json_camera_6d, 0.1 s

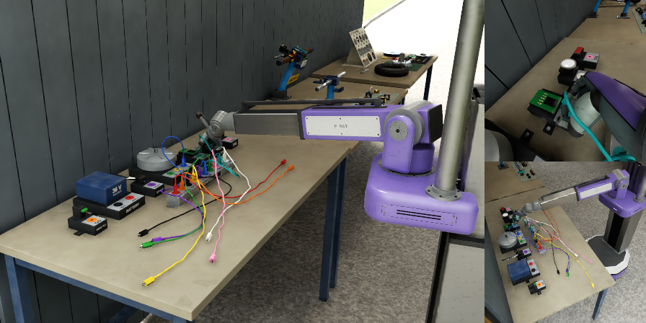R -179 -51 2151, -63 66 39, 35 -21 91, 0, tips 18 35 104, 19 59 104, 7 32 69, -8 29 63, -17 31 56. Base. Camera 805, 1 -93 -37
{"arm": {"position": [-0.179, -0.051, 2.151], "rotation": [-0.688, -0.718, 0.103, 0.352, -0.206, 0.913], "gripper": 0.000, "thumb": [0.018, 0.035, 0.104], "index": [0.019, 0.059, 0.104], "middle": [0.007, 0.032, 0.069], "ring": [-0.008, 0.029, 0.063], "little": [-0.017, 0.031, 0.056]}, "base": [0.000, 0.000, 0.000]}

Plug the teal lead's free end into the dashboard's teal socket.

{"arm": {"position": [-0.179, -0.049, 2.152], "rotation": [-0.696, -0.709, 0.116, 0.354, -0.197, 0.914], "gripper": 0.000, "thumb": [0.019, 0.046, 0.098], "index": [0.020, 0.049, 0.098], "middle": [0.007, 0.032, 0.069], "ring": [-0.009, 0.029, 0.062], "little": [-0.017, 0.032, 0.056]}, "base": [0.000, 0.000, 0.000]}
